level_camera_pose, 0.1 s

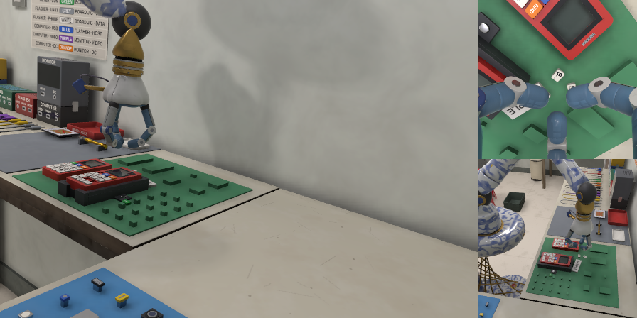R -218 208 804, 0 100 -1, 34 1 94, 18, tips 0 -17 133, 15 9 133, -15 8 133. Base. Camera 1122, 3 24 97, 99 -13 0
R446552451500600499534501594018t500500500i500500500m500500500 B500500500

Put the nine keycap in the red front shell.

R446553451500600499534501594018
